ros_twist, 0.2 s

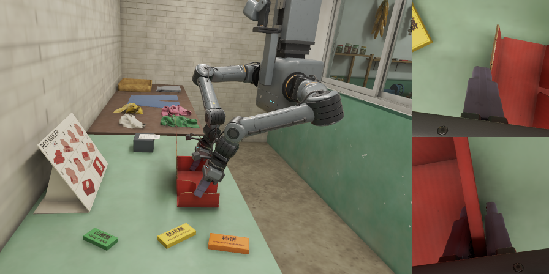R 446 13 24, 36 -15 -92, -17 -98 9, 17. L 509 374 88, 42 -7 -90, -17 -99 0, 0. Base. Camera 776 1309 643, -27 -91 -32, -96 26 7

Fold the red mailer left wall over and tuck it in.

right_twist: {linear: {x: 0.000, y: 0.000, z: 0.000}, angular: {x: 0.00, y: 0.00, z: 0.00}}
right_gripper: {position: 0.013}
left_twist: {linear: {x: -0.012, y: -0.098, z: 0.078}, angular: {x: 0.00, y: 0.00, z: 0.00}}
left_gripper: {position: 0.000}
cmd_vel: {linear: {x: 0.000, y: 0.000}, angular: {z: 0.00}}
